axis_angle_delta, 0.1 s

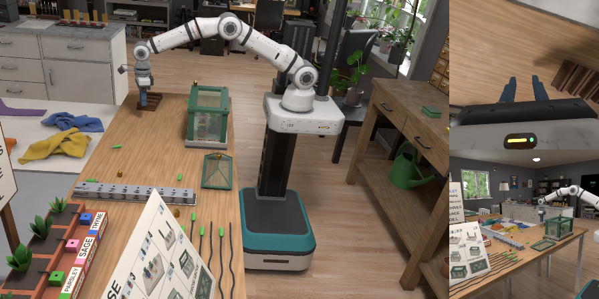R 130 -705 92, 0 -1 -100, -94 -33 0, 32. Base. Camera 1618 -427 733, -86 6 -50, 2 100 8

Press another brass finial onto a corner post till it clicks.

position: 0.1 0.0 0.0; rotation: 0.09 1.00 -0.04 0.1
base: 4.2 0.0 0.0
